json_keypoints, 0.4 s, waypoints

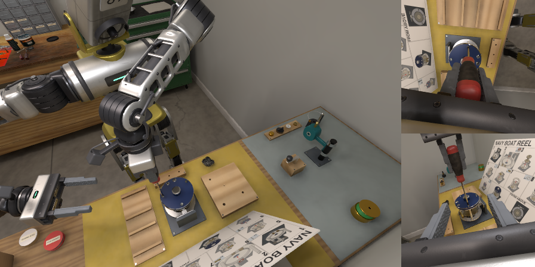R 367 -240 237, 44 88 -18, 89 -45 0, 66. L 420 -84 258, 0 1 -100, -94 33 0, 29. Base. Camera 716 -120 692, -55 37 -75, 60 80 -5
{"right": {"points": [313.5, -345.1, 257.8, 328.2, -220.3, 236.6, 404.8, -258.8, 236.8]}, "left": {"points": [420.7, -84.9, 377.9, 397.4, -75.9, 258.0, 443.6, -91.9, 257.8]}, "base": [0.0, 0.0, 0.000]}

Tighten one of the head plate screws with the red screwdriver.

{"right": {"points": [313.5, -345.1, 257.8, 328.3, -220.3, 236.6, 404.9, -258.7, 236.8]}, "left": {"points": [421.5, -85.1, 372.4, 416.5, -76.0, 252.5, 426.8, -93.2, 252.4]}}
